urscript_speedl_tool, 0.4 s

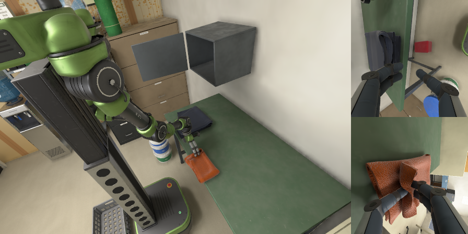R -20 896 676, 30 57 -76, 21 -82 -54, 2, tips 0 -11 142, 12 7 147, -12 10 148. L -257 869 886, 65 72 26, -67 70 -27, 27, tips 0 22 146, 12 -21 147, -12 -21 146. Base. Camera 935, -12 63 77, 98 18 0

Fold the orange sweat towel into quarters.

speedl(in_tool([0.002, 0.003, -0.005, 0.00, 0.00, 0.00]), a=5) # right
rq_move(255) # right
set_thumb([0.000, -0.054, 0.027]) # right
set_index([0.000, 0.061, 0.021]) # right
set_middle([0.000, 0.060, 0.021]) # right
speedl(in_tool([0.000, 0.000, 0.000, 0.00, 0.00, 0.00]), a=5) # left
rq_move(202) # left
set_thumb([0.000, 0.000, 0.000]) # left
set_index([0.000, 0.000, 0.000]) # left
set_middle([0.000, 0.000, 0.000]) # left
set_base([0.000, 0.000, 0.000])
